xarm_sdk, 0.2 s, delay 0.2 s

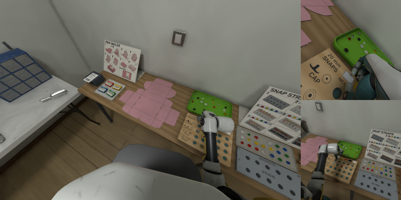R 437 -281 838, 0 1 -100, 100 -4 0, 9, tips 18 29 107, 18 65 108, 7 43 74, -10 40 66, -22 39 59. Base. Camera 68 12 1498, 58 12 -80, 20 -98 0
arm.set_servo_cartesian([436.9, -280.7, 837.9, -179.8, -0.6, 87.6])
arm.set_gripper_position(84)
arm.move_thumb(17.7, 29.3, 106.6)
arm.move_index(17.5, 64.5, 107.7)
arm.move_middle(6.7, 43.0, 73.5)
arm.move_ring(-10.1, 40.0, 66.0)
arm.move_little(-21.6, 38.8, 59.2)
base.move(0.0, 0.0, 0.0)

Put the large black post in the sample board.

arm.set_servo_cartesian([527.0, -312.8, 837.9, -179.8, -0.1, 73.1])
arm.move_thumb(17.7, 29.4, 106.6)
arm.move_index(17.2, 64.5, 107.7)
arm.move_middle(6.6, 43.4, 73.1)
arm.move_ring(-10.1, 40.0, 65.9)
arm.move_little(-21.4, 38.7, 59.2)
base.move(0.0, -0.1, 0.0)
